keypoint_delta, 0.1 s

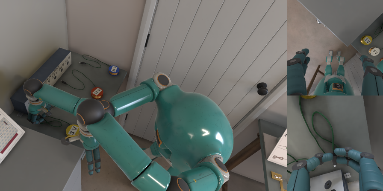R -305 956 586, 0 100 0, -55 0 -83, 4, tips 0 -13 128, 12 6 130, -12 9 131. L -40 713 330, 0 100 0, -39 0 92, 126, tips 0 75 145, 12 -74 147, -12 -74 147. Base. Camera 986, 16 75 65, 98 -21 0

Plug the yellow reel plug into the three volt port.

R501499527495500497504500502t500513492i500489493m500488492 L500500500 B500500500
